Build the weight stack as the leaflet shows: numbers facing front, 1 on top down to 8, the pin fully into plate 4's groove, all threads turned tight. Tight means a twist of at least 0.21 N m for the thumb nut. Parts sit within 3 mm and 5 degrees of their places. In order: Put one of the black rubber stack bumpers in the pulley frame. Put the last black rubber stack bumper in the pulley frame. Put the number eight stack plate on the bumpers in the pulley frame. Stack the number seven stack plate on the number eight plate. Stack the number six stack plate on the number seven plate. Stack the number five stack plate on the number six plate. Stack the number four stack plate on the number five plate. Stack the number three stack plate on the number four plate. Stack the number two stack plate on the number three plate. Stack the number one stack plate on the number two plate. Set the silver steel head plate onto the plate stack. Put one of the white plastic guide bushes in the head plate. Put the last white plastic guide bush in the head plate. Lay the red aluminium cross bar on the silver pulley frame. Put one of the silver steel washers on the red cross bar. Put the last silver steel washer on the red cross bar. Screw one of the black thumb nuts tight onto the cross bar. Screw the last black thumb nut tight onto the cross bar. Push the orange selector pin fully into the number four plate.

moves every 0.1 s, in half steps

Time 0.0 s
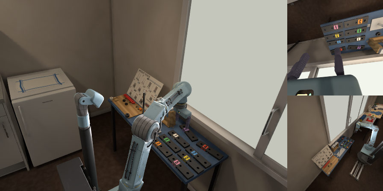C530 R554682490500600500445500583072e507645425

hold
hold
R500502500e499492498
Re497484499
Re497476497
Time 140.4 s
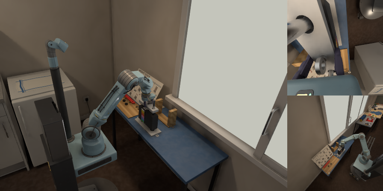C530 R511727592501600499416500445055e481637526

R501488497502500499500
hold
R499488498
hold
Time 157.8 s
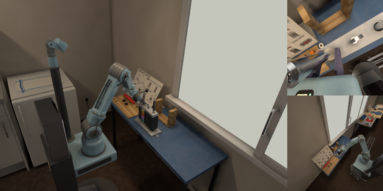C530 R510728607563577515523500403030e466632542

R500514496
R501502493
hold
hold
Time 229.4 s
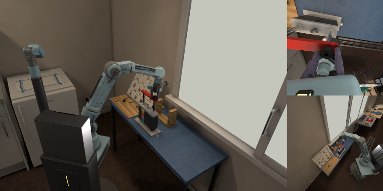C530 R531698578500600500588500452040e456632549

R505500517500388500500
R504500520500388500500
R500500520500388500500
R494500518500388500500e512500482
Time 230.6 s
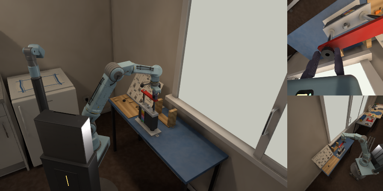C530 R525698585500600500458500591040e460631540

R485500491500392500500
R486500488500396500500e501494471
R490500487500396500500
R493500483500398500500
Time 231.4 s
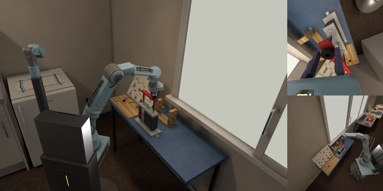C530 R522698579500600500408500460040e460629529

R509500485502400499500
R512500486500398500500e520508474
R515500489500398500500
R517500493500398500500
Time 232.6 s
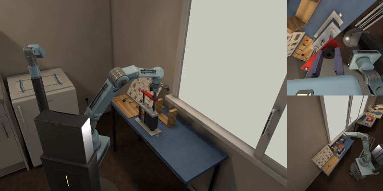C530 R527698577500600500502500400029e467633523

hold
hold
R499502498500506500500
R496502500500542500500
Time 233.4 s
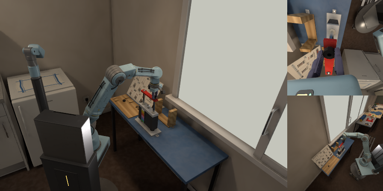C530 R524698578500600501439500421028e463630527

R493502509498602501500
R496502510498600501500
R503500497500466500500
hold
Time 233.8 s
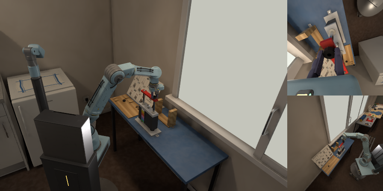C530 R523698579500600501414500449028e461630529

hold
R502500499
R500500500500500500500
R499500503500520500500
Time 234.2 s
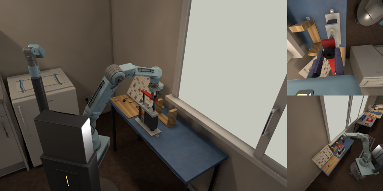C530 R524698578500600501422501437028e462630528

R497502508498558501500
R496502512498590501500
R499502513498602501500
R502502514498604501500
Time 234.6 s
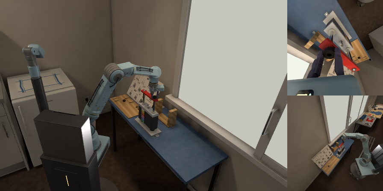C530 R523698580500600501400500500028e460629531

R504502514498604501500e501504519
R506502515498604501500
R510502513498606501500
R512502512498606501500
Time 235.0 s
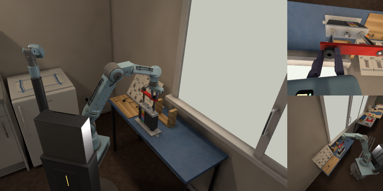C530 R523698583500600500422500563028e459630536

R515502509498606501500
R516502506500606500500
R517502504500608500500
R518502501500608500500
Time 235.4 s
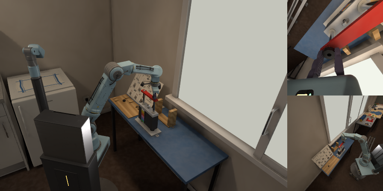C530 R526698584500600500502500600028e459631541

R518502497500610500500
R517502495500610500500e505506513
R516502491500610500500
R514502488500612500500
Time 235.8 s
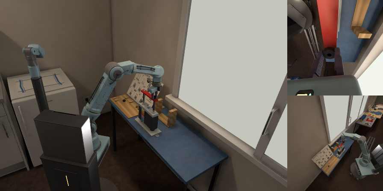C530 R529698583500600500574500567028e459632544

R512502486500612500500
R509502485500610500500
R506502482500612500500
R501502482500612500500
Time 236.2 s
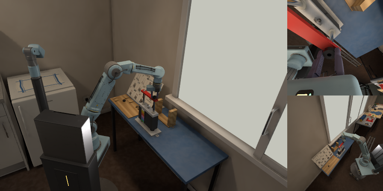C530 R530699581500600500600500500028e457632548

R499502483500610500500
R496502484500612500500e489498509
R492502486500612500500e486496508
R491502489500612500500e484496513
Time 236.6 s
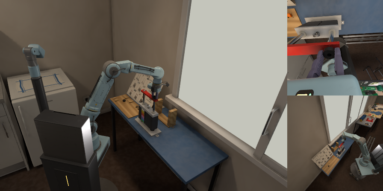C530 R529699578500600500560500420028e454631550

R488502492500608500500e481498517
R489500494500604500500e481498517
R490500498500574500500e486500512
R495500498500532500500e493500505
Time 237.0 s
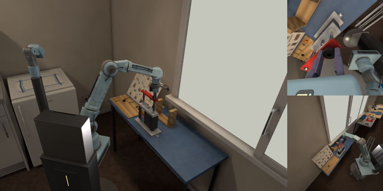C530 R527699577500600500501500400028e451631554

hold
hold
R500500494498500501511
R500500489498492501500
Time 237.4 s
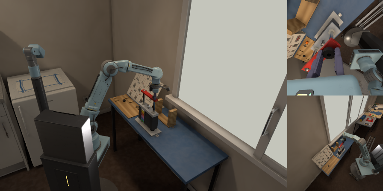C530 R527699577500600500500500400033e450631554

R507500491500454500500
R515500500500414500500
R518500506500396500500
R515502509500394500500
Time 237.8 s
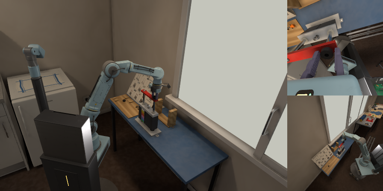C530 R529699577500600500558500418040e453631551

R514500512500392500500
R511500517501388502500
R508500518501388502500
R503502518500388500500
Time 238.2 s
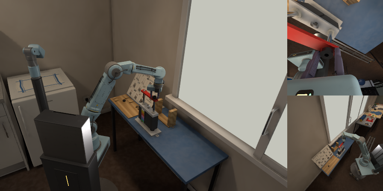C530 R531699580500600500597500477040e458633549

R499500518500388500500
R497500519498388501500
R492500518500388500500
R489500515501388502500
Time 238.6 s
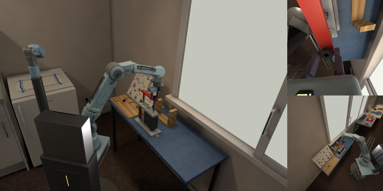C530 R530699584500600500575500566040e459633547

R485500511501390502500
R484500509500390500500e504494479
R483500505500388500500
R481500501500388500500
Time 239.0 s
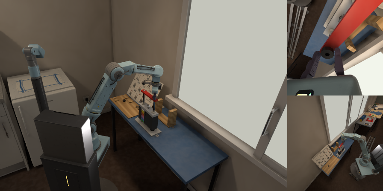C530 R527699585500600500502500600040e460632542

R482500499500390500500
R482500494500394500500
R485500491500394500500
R486500488500392500500
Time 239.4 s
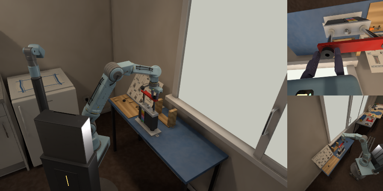C530 R523699584500600500429500570040e459630538

R489500485501394502500
R493500483501398502500e504496472
R496500484500398500500e506498472
R498500484500398500500
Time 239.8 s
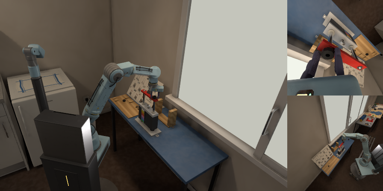C530 R522699581500600500400500500040e459629533

R502500484500400500500
R506500484500400500500
R509500485501398502500
R510500487501398502500
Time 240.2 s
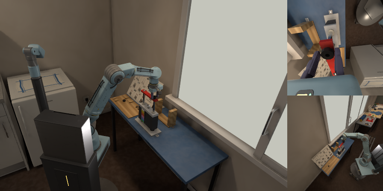C530 R523699577500600499427499431040e461630528

R512500488500400500500
R514500492500400500500
R517500495501400502500e526512478
R514500496501426502500e523512482
